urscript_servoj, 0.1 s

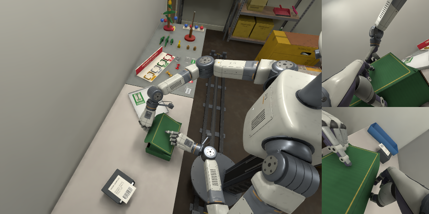R joints 74 9 -92 62 103 -49 -51, 590 89 105, 8 0 -100, -4 100 0, 13, tips 14 28 124, 15 67 125, 7 43 73, -9 41 65, -21 40 58. L joints 8 38 -68 119 115 64 -81, 441 84 94, 73 -15 -67, -67 -2 -74, 65, tips 14 9 124, 15 -99 126, 7 -43 73, -10 -41 65, -21 -39 59. Torso joints 740. Base. Camera 372 459 909, 21 -55 -81, -92 -39 2
servoj([1.2889, 0.1595, -1.5978, 1.0849, 1.7943, -0.8557, -0.8926]) # right
rq_move(222) # right
set_thumb([0.014, 0.028, 0.124]) # right
set_index([0.015, 0.067, 0.125]) # right
set_middle([0.007, 0.043, 0.073]) # right
set_ring([-0.009, 0.041, 0.065]) # right
set_little([-0.021, 0.040, 0.058]) # right
servoj([0.1357, 0.6672, -1.1869, 2.0846, 1.9986, 1.1182, -1.4219]) # left
rq_move(82) # left
set_thumb([0.014, 0.009, 0.124]) # left
set_index([0.015, -0.099, 0.126]) # left
set_middle([0.007, -0.043, 0.073]) # left
set_ring([-0.010, -0.041, 0.065]) # left
set_little([-0.021, -0.039, 0.059]) # left
set_torso([0.740])
set_base([0.000, 0.000, 0.0000])

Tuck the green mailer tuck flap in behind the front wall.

servoj([1.2986, 0.1747, -1.6042, 1.1242, 1.7576, -0.8198, -0.8822]) # right
rq_move(223) # right
set_thumb([0.015, 0.028, 0.124]) # right
set_index([0.015, 0.066, 0.125]) # right
set_ring([-0.010, 0.041, 0.065]) # right
servoj([0.1375, 0.6555, -1.1850, 2.0731, 1.9857, 1.1223, -1.4154]) # left
rq_move(71) # left
set_thumb([0.015, 0.011, 0.124]) # left
set_index([0.015, -0.103, 0.125]) # left
set_middle([0.007, -0.043, 0.075]) # left
set_ring([-0.010, -0.040, 0.065]) # left
set_base([0.000, 0.000, 0.0001])
